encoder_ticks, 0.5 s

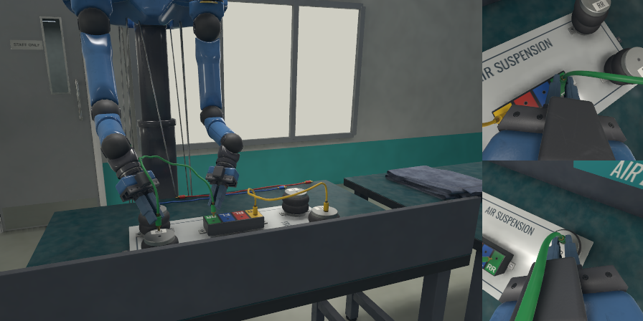R joints -7 24 62 24 -51 -38, 688 -69 146, 53 38 -76, 59 -81 1, 13. L joints 0 0 86 30 -56 -49, 546 122 105, 51 -41 -76, -63 -78 0, 13. Torso joints 811. Base. Camera 1538 -99 499, -93 29 -24, 30 95 -1
1966,2317,2751,2317,1473,1610,13,2044,2050,3026,2386,1412,1492,13,811,0,0,2048

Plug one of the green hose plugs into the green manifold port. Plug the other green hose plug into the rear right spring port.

1968,2325,2692,2346,1520,1585,0,2047,2055,2973,2416,1454,1456,0,811,0,0,2048
